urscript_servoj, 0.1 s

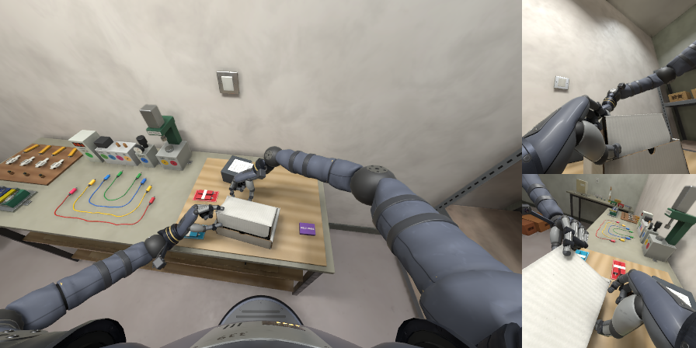R joints 69 10 -94 58 119 -50 -37, 525 79 90, -36 11 -93, 27 96 1, 37, tips 15 11 125, 15 83 126, 6 43 74, -10 41 66, -21 39 59. L joints 6 54 -50 93 14 50 56, 413 144 133, 21 -92 -32, -55 15 -82, 30, tips 13 -16 124, 14 -79 126, 7 -43 74, -10 -40 66, -21 -39 60. Torso joints 776. Base. Head 0 49. Camera 128 0 685, 66 0 -75, 0 -100 0
servoj([1.2111, 0.1753, -1.6451, 1.0108, 2.0716, -0.8771, -0.6528]) # right
rq_move(158) # right
set_thumb([0.015, 0.011, 0.125]) # right
set_index([0.015, 0.083, 0.126]) # right
set_middle([0.006, 0.043, 0.074]) # right
set_ring([-0.010, 0.041, 0.066]) # right
set_little([-0.021, 0.039, 0.059]) # right
servoj([0.1105, 0.9399, -0.8713, 1.6254, 0.2399, 0.8770, 0.9776]) # left
rq_move(176) # left
set_thumb([0.013, -0.016, 0.124]) # left
set_index([0.014, -0.079, 0.126]) # left
set_middle([0.007, -0.043, 0.074]) # left
set_ring([-0.010, -0.040, 0.066]) # left
set_little([-0.021, -0.039, 0.060]) # left
set_torso([0.776])
set_base([0.000, 0.000, 0.0000])
set_head([-0.0010, 0.8514])

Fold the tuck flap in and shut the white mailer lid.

servoj([1.2106, 0.1756, -1.6457, 1.0118, 2.0714, -0.8756, -0.6517]) # right
set_thumb([0.017, 0.011, 0.125]) # right
servoj([0.0955, 0.9915, -0.8780, 1.7029, 0.2718, 0.7571, 1.0152]) # left
rq_move(171) # left
set_thumb([0.012, -0.014, 0.124]) # left
set_index([0.015, -0.078, 0.125]) # left
set_middle([0.007, -0.043, 0.073]) # left
set_base([0.000, 0.000, -0.0001])
set_head([0.0017, 0.8505])
